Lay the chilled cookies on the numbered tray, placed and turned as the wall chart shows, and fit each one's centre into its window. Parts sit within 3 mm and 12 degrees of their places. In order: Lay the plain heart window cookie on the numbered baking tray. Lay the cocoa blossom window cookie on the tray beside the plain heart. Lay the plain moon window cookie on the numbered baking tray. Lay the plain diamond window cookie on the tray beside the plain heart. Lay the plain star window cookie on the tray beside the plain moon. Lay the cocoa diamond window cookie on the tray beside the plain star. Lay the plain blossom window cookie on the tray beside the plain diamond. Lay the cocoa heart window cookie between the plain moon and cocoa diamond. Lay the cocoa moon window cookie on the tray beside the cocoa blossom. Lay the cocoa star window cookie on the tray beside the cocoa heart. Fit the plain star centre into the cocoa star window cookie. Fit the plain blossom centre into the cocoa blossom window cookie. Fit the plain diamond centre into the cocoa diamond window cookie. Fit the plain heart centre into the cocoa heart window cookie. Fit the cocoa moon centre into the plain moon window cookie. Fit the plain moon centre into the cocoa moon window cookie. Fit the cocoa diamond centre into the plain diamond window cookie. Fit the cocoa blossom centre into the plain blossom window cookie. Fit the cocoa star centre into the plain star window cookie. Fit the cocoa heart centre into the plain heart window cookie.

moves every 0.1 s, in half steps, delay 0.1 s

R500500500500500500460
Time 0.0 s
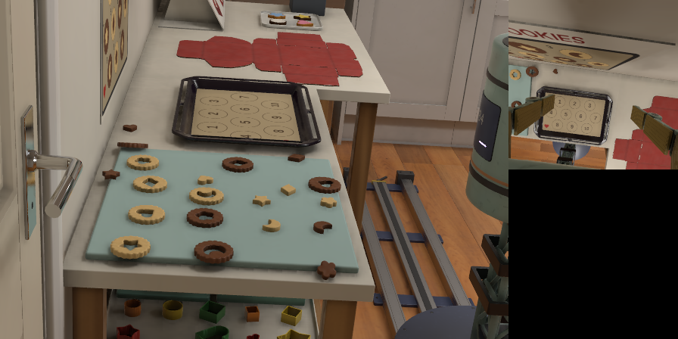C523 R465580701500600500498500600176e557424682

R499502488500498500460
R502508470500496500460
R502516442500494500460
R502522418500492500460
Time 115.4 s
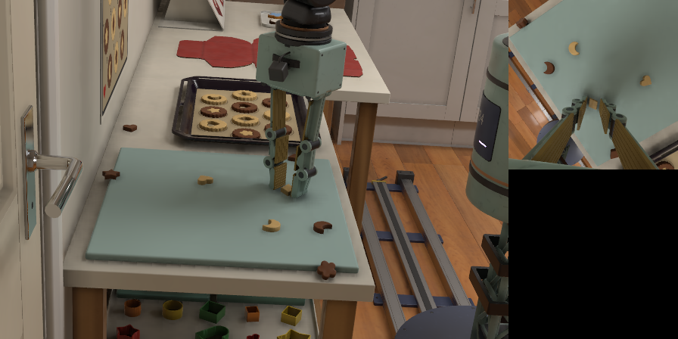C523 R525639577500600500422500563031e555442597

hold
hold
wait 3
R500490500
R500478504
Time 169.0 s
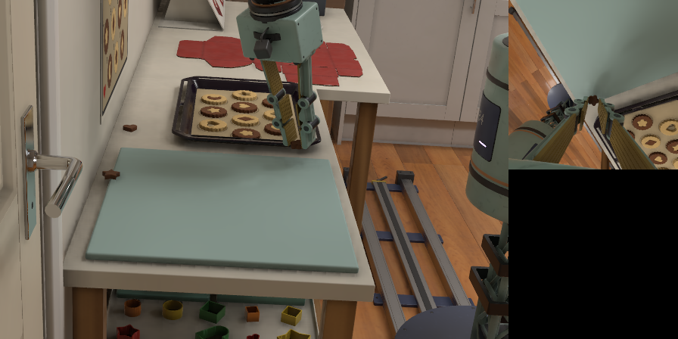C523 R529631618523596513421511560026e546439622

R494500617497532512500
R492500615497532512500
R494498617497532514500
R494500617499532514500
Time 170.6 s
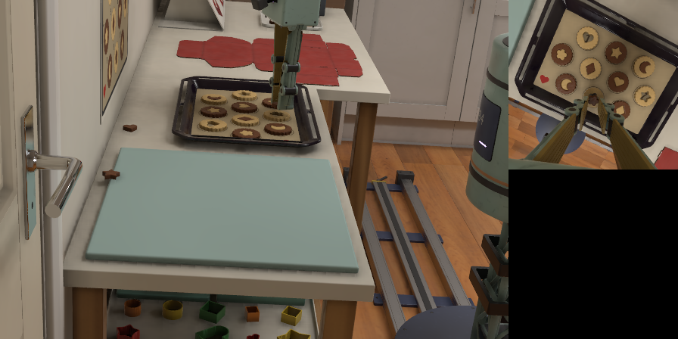C523 R525637680500600500466500594026e543435678

R500516500
R500516500
R500510500
R500506500
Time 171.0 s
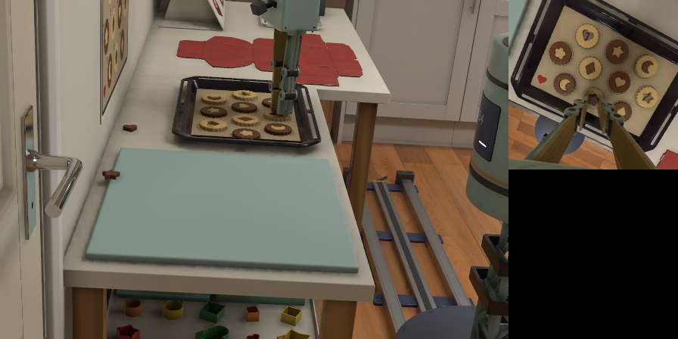C523 R525639680500600500466500594026e541438678

R500508500
hold
hold
hold
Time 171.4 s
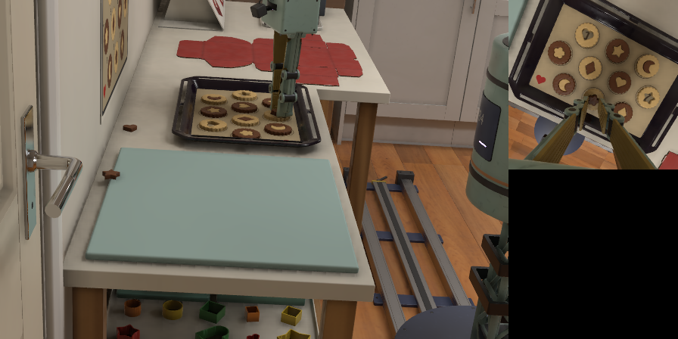C523 R525640680500600500466500594026e540439678

R500500500500500500507
hold
hold
hold
hold
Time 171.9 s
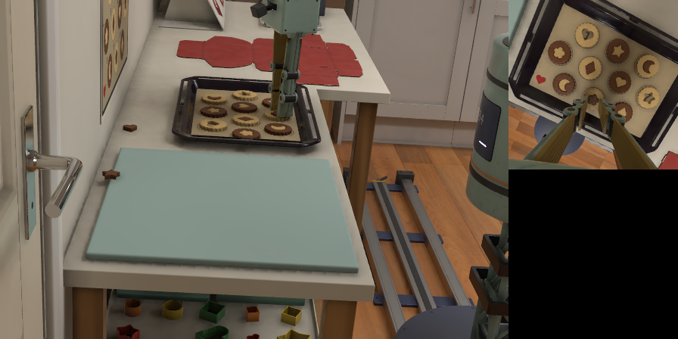C523 R525640680500600500466500594033e540439678

R500494500
R498486498500502502505
R489472487500502504500
R478462469500502504500
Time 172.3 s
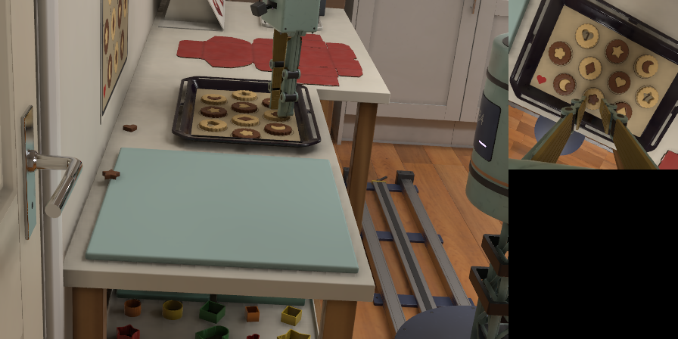C523 R525638680499600500467500594038e543436677

R458464443500502504500
R443478422500502504500
R432492408500504504500
R431498406
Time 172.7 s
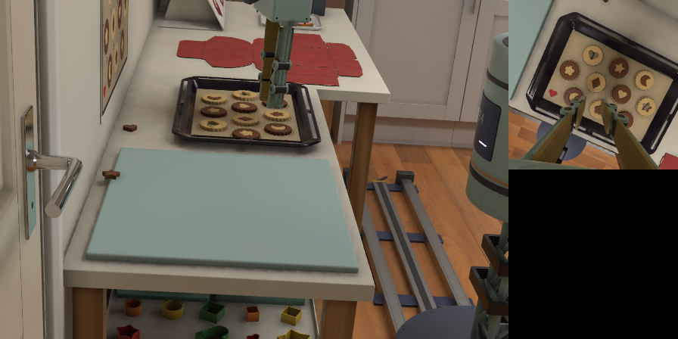C523 R515632667496600501469498595038e545433664

R431500404498504504500
R431502404496504504500
R431500406496506506500
R431502406496506506500
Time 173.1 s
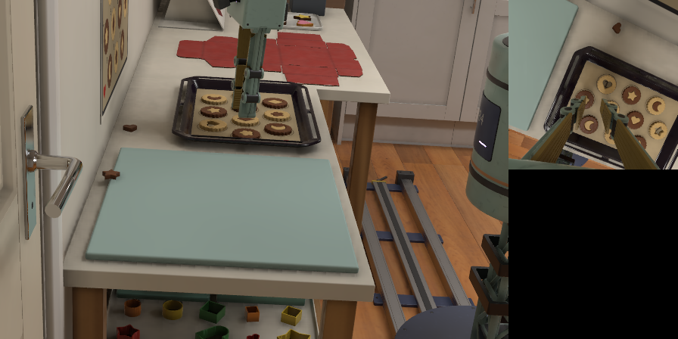C523 R501632648495600502472497596038e543436649

R433502404494506506500
R431502404494508506500
R431500406494508506500
R431500404496508506500
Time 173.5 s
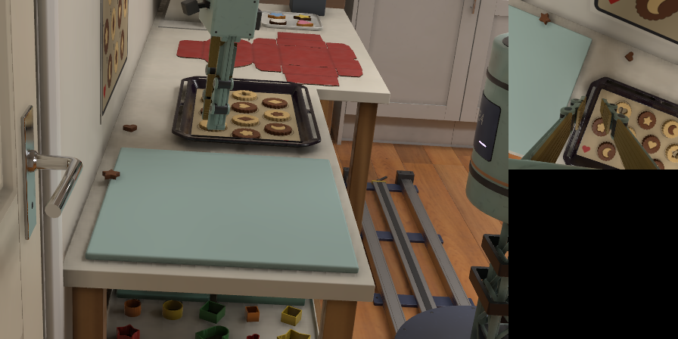C523 R487632628492600501477497597038e540441636

R429502407495510508500
R431502406495510508500
R431502406495510508500
R431502406495510508500
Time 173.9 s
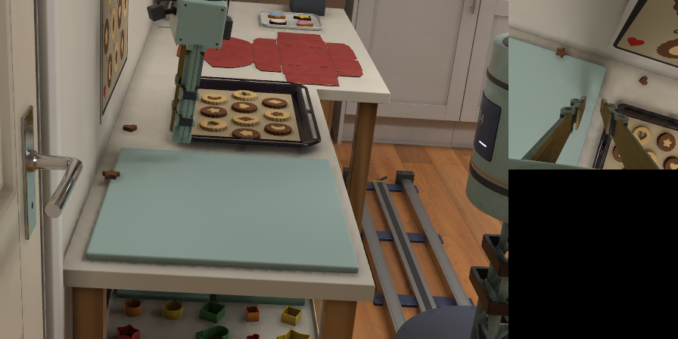C523 R473632609489599501484498599038e538447624

R432502408495512510500
R432502410495512510500
R440504420497510508500
R449510433496510506500
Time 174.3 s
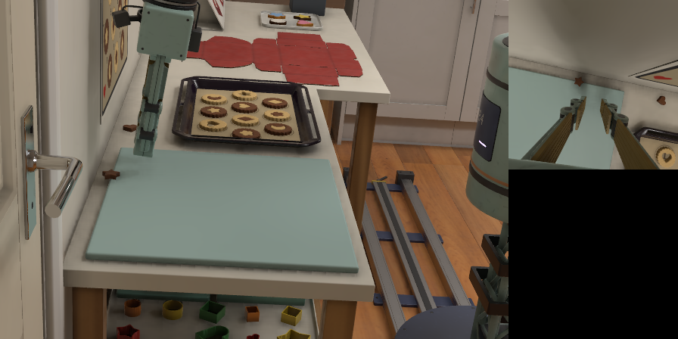C523 R459632590485599500493499600038e536454614

R463518456496508506500
R478522477496506504500
R489516493
hold
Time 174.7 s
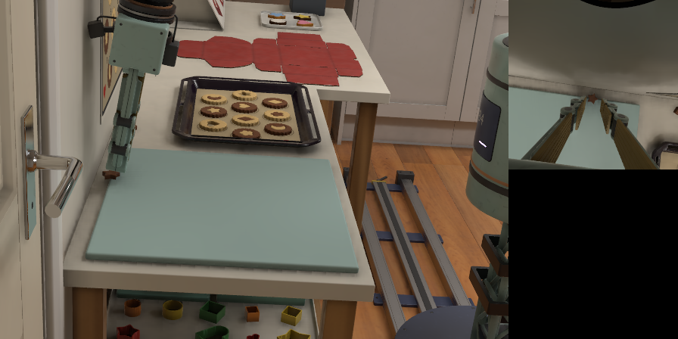C523 R452636581484599501498499600038e533459610

hold
hold
R500508500
R500514500
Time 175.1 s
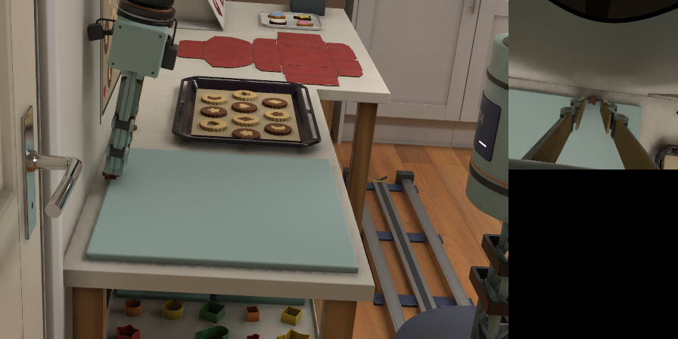C523 R452636581483599500498500600038e533459610

R500516500
R500512500
R498506500
R498504500
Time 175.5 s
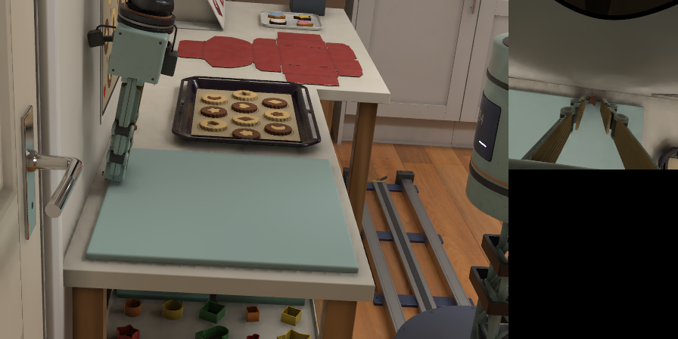C523 R452639581483599500498500600038e532461610

hold
hold
R500500500500500500487
hold
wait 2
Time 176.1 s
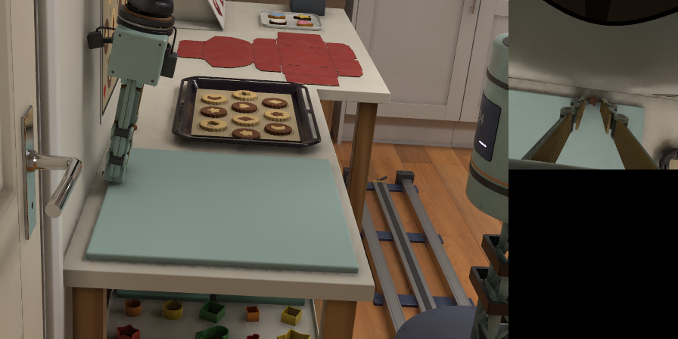C523 R452639581483599500498500600028e532461610

hold
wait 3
R502490500
R504482502
R515480513
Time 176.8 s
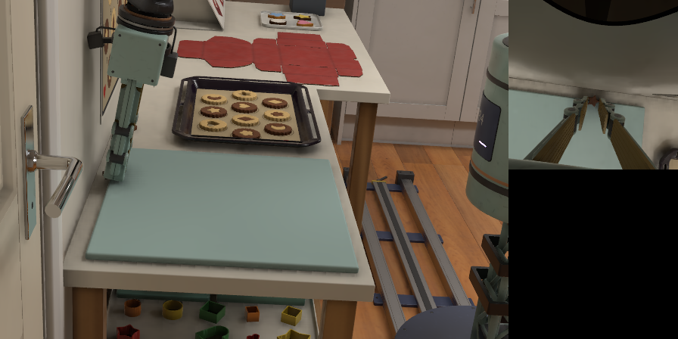C523 R452638581483599500498500600028e533460610

R530488528
R547494547500500502500
R558494558502500502500
R564498562
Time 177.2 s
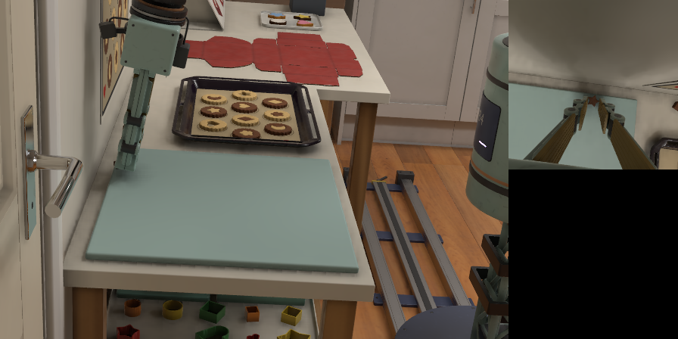C523 R459635589481598499498500600028e536453614

R562502558
R554504552
R543506543500500496500
R528512526
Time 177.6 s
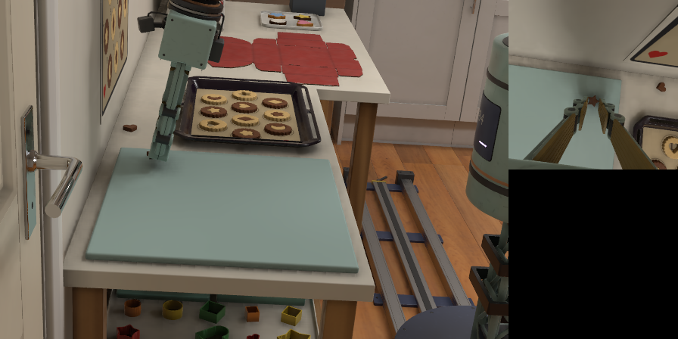C523 R471636600481598499498500600028e539448620

R515516515
R506516506502502496500
R502510502502502498511
R500504500502500498500
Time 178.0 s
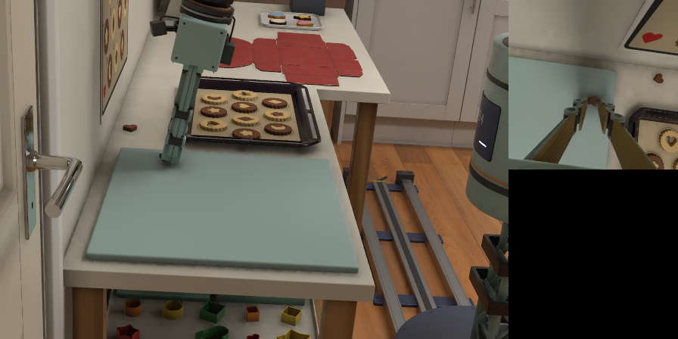C523 R474639603482598499499501600028e537449621

hold
R498500500
hold
hold
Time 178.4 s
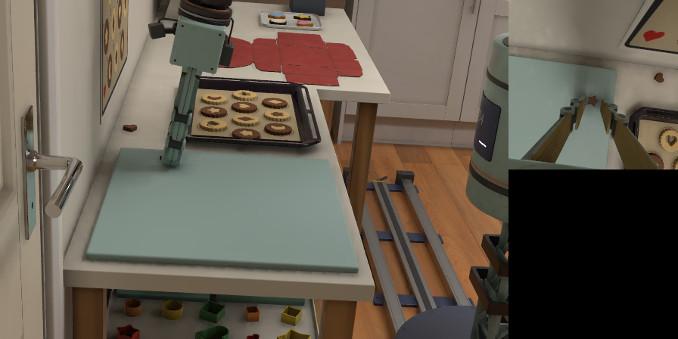C523 R474639603483599500498500600039e537449620

hold
hold
R502490500
R502482500500500500510
R496478500502498494500
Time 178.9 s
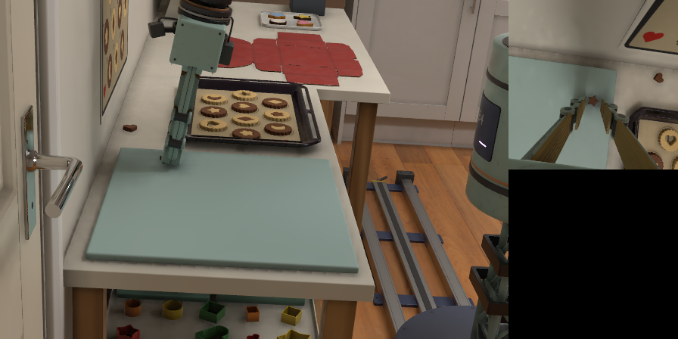C523 R474637603483598500498500600041e538448621

R486484501505494486500
R484492501505492480500
R488500499500494478500
R492506499497496482500
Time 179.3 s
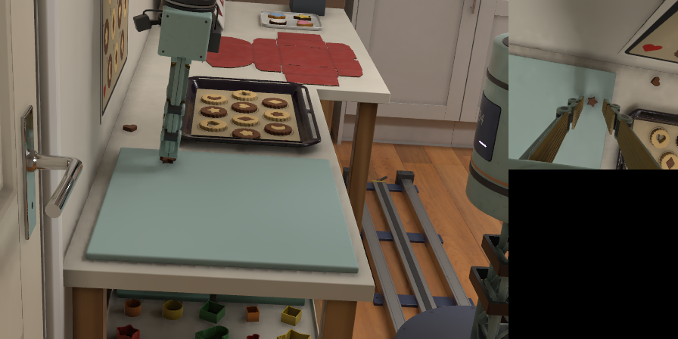C523 R472635603495600502494498600049e536450622

R496510498497496488500
hold
R500502500498500500500
hold
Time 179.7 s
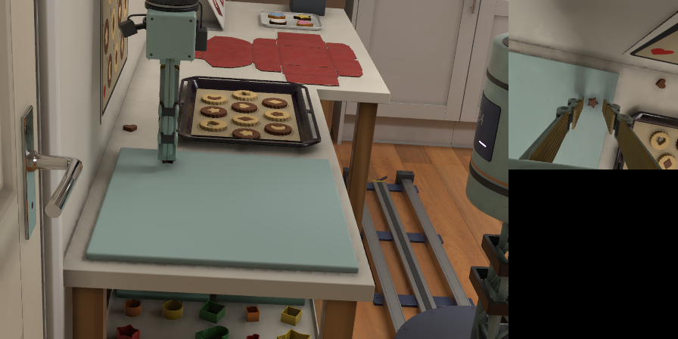C523 R471636603500600500492500600049e533453623

hold
R500506500500502500492
R502514500
R500516500
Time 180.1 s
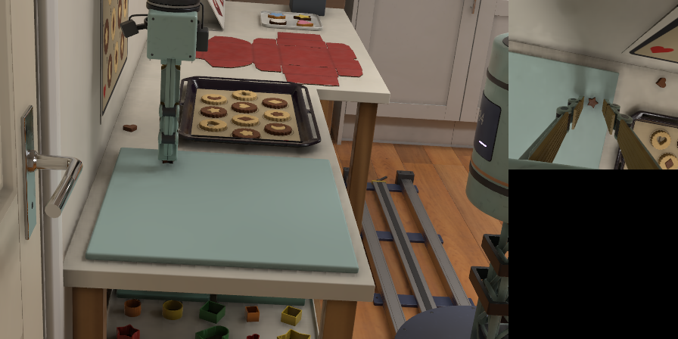C523 R472637603500600500493500600048e533454623

R500512500
R500506500
R500506500
hold
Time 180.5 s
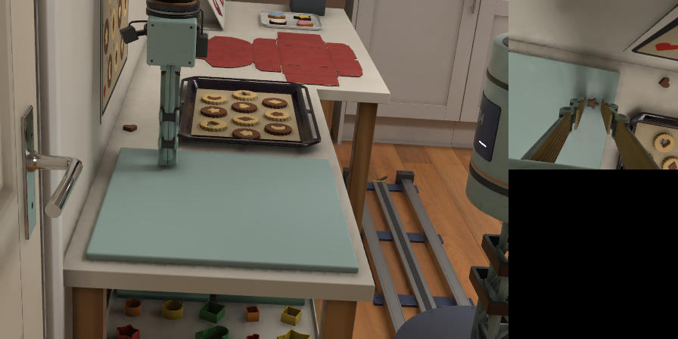C523 R471639603500600500493500600041e532455622

R500500500500500500485
hold
hold
hold
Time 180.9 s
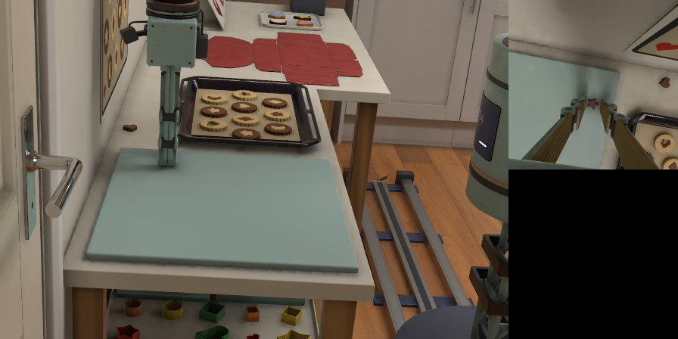C523 R471639603500600500493500600028e532455622

hold
hold
R500490500
R502480502500502500500
R507468520500508500500
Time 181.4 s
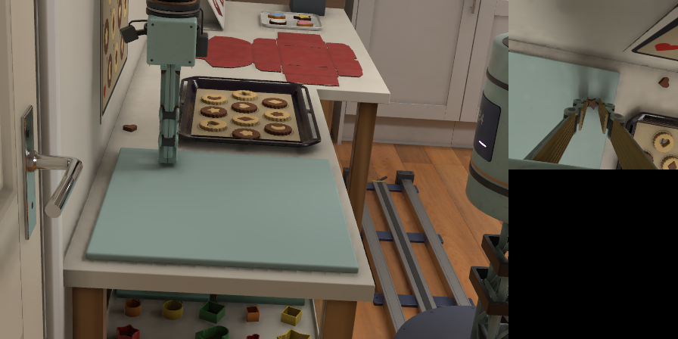C523 R472637603500600500494500600028e533453623

R513466541500514500500
R521470573500520500500
R531484596500526498500
R536494610500528498500
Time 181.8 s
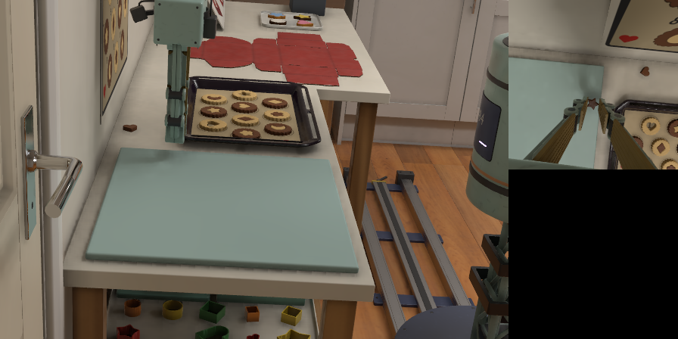C523 R476632617499600500508500600028e536446632

R538498614500528498500
R538498612502528498500
R536500612502528498500
R536502612502528498500
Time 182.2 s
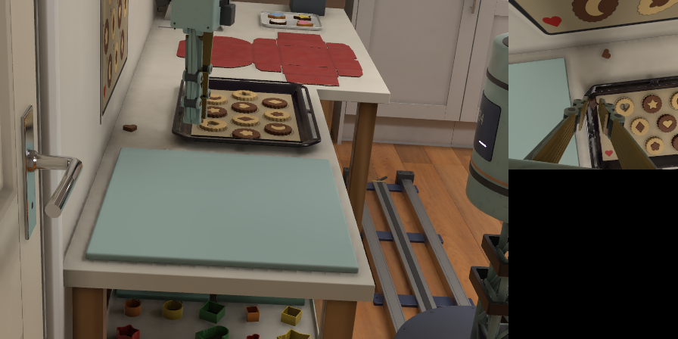C523 R484631643499600498530502595028e537442648

R536500612504528498500
R536498612504528498500
R538500610504528498500
R536502612504528498500
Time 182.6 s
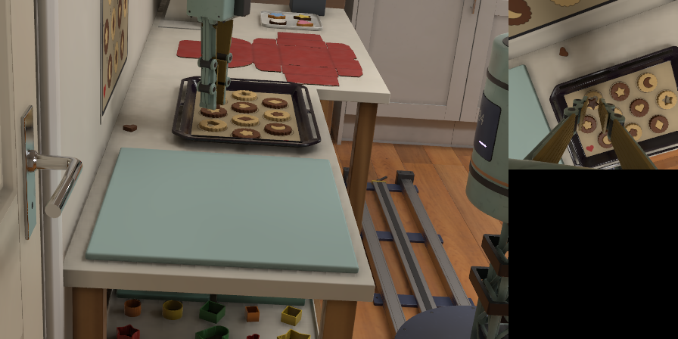C523 R491631663499600499547502588028e539439664

R536500612504528498500
R536500614504528498500
R538500612504528498500
R536502612504528500500
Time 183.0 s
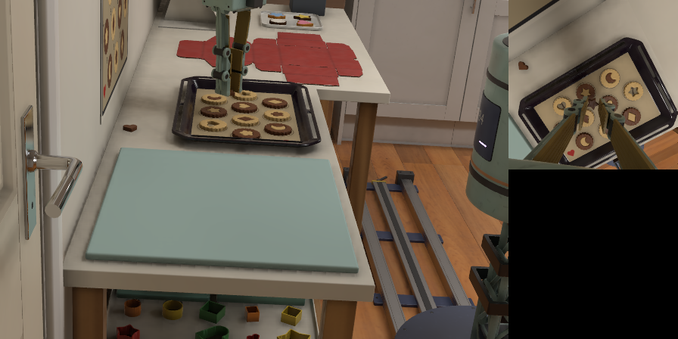C523 R498631687500600499564501577028e542437681

R533502608504528500500
R531508596504526498500
R526514580504520498500
R516524553504514498500
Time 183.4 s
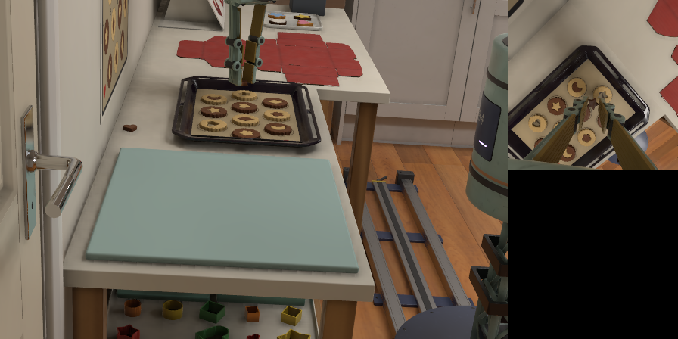C523 R504633707499600499577501564028e545438696

R508526528504508498500
R501520508
hold
hold
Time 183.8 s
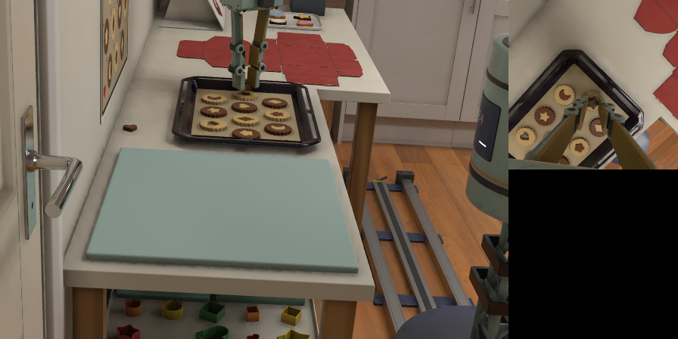C523 R506637711500600499579500561028e543441699

hold
R500508498
R500514498
R500516500
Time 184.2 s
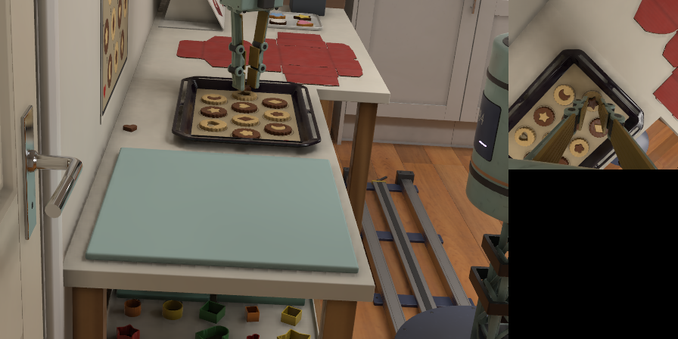C523 R505638710501600500579500561028e542442699

R500510500
R500508500
R500508500
hold
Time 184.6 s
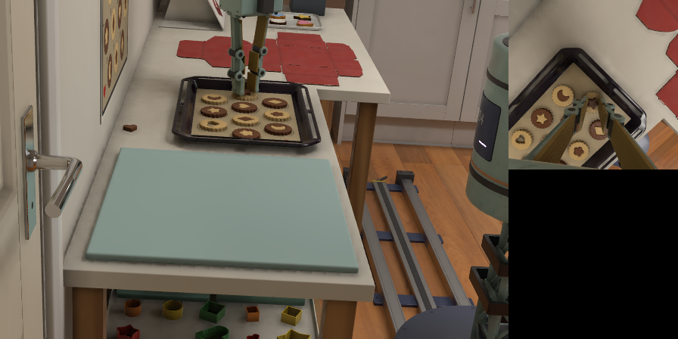C523 R506640710501600500579499561028e540443699

hold
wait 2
R500500500500500500507
hold
hold
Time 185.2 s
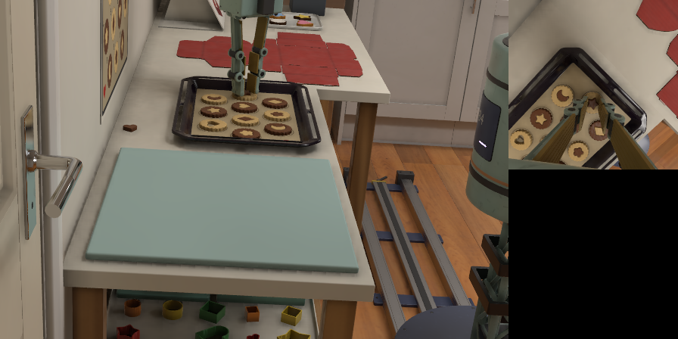C523 R506640710500600500579499561028e540443699

hold
hold
R500496500
R498488498500500502520
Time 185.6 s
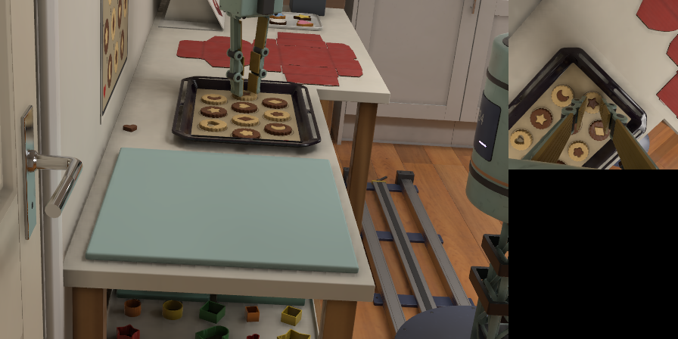C523 R506640710500600500579499561035e541443699

R491472489500502504500
R480462475500502506500
R463464450502502506500
R447476429502500506500
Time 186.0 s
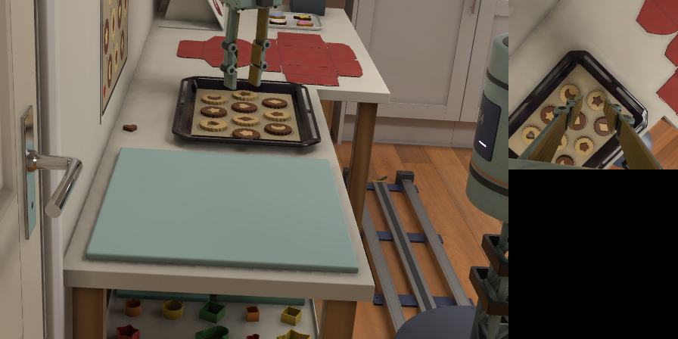C523 R502633705497600501580502560055e544438693

R436488414500500506500
R436494414500500506500
R436498412499500508500
R434500410499500508500
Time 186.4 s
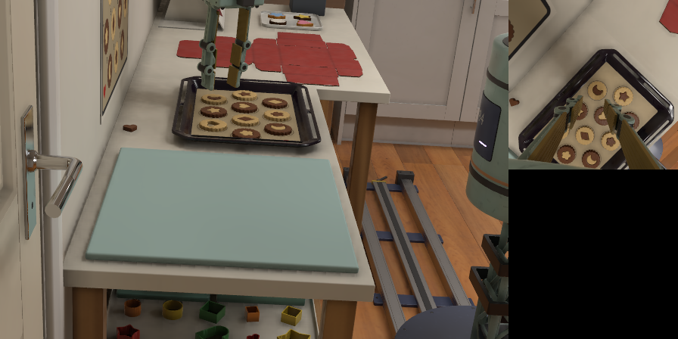C523 R488632687493600503580504560055e540439679

R436500412497500510500
R434500412497500510500
R436500414497502510500
R434498412497502510500
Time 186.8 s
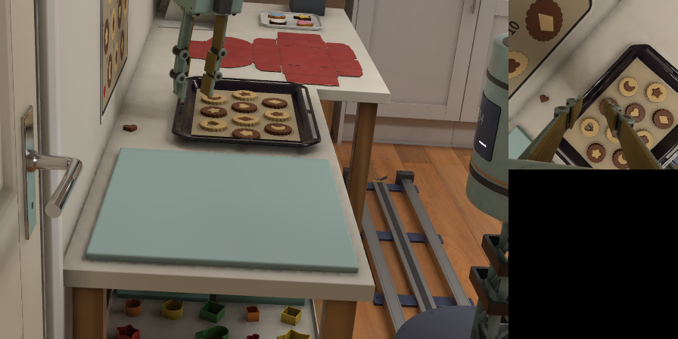C523 R475631669488599503580508559055e537441666

R436498412495502510500
R438500416495502510500
R445504428495502510500
R456506439495502508500
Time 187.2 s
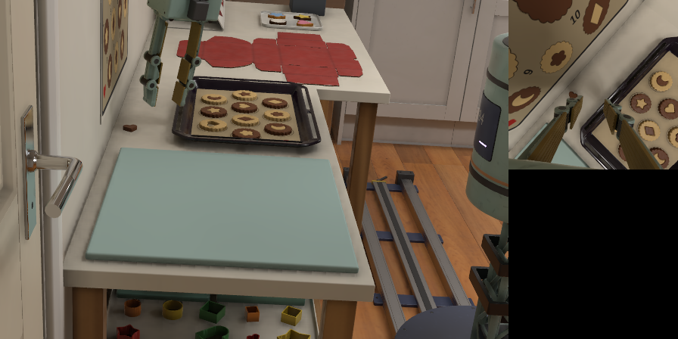C523 R462632652483598501581513558055e534445655

R469510460496502506500
R480514477496502504500
hold
R500504500
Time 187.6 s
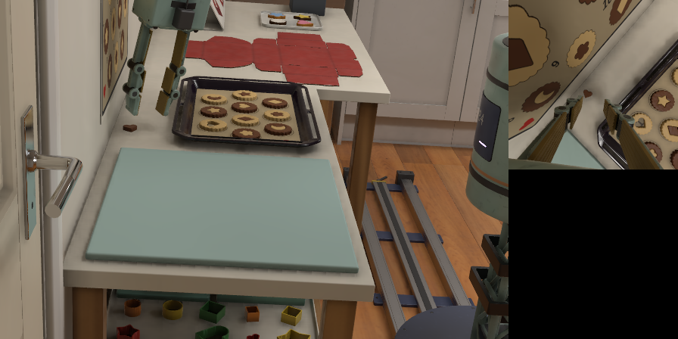C523 R458634646481598500581516556055e532448651

hold
hold
R498502500500494500480
R496502500502488500500
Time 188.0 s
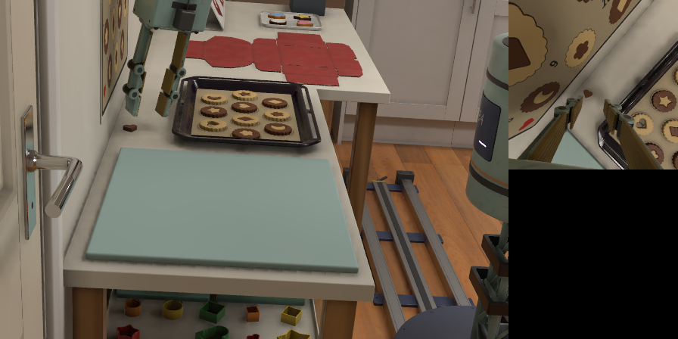C523 R458634646480598499580517557054e532448652

R492504501504478500500
R490502501506470500500
R488502501508466499500
R486504501508464499500
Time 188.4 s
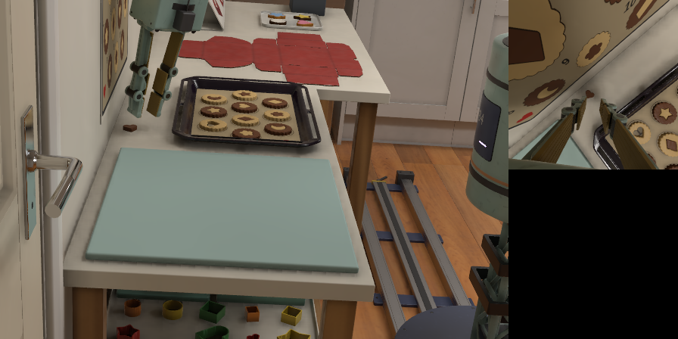C523 R456634647481598500568513573035e531449652

R486504499508464501500
R486506501506464500500
R488504501506464500500
R486506501508464499500
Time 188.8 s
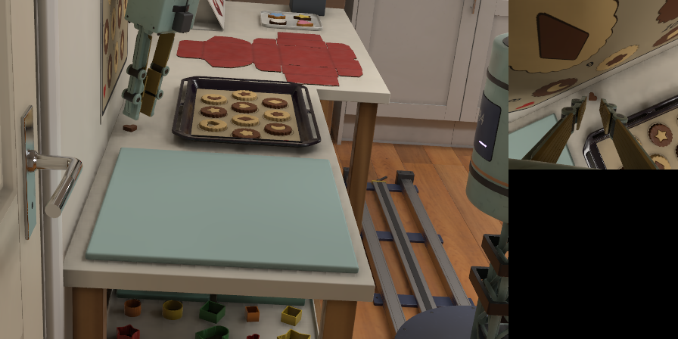C523 R453635647481598499546509588035e529451652

R488506499508462501500
R488506499506464502500
R488508501506464500500
R490508501506466500500
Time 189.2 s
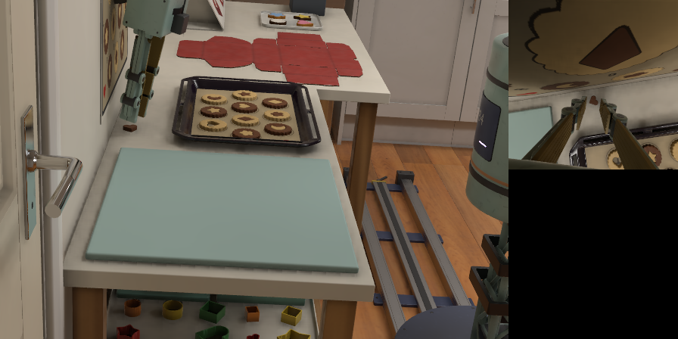C523 R451637647482598499520504598035e527453652

R492510501506470500500
R496508500506474500500
R498508500504480498500
R500506500502488498500
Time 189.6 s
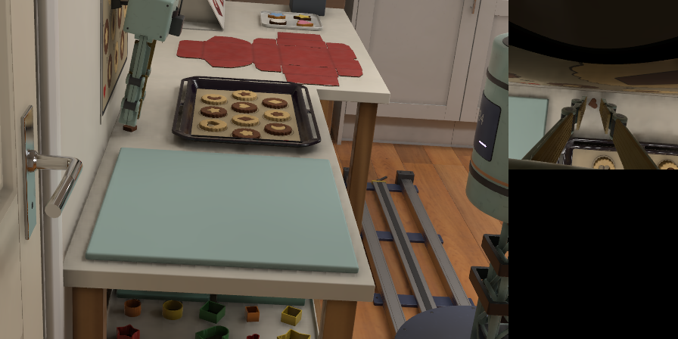C523 R449639647483599500500500600035e526455652

R500502500500494500500
hold
hold
hold
R498508500
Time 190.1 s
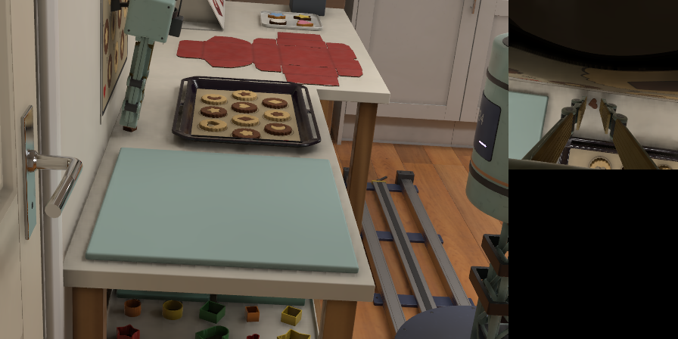C523 R449639646483598499498500600035e526455652

R498514500
R498518500
R500512500
R500506500
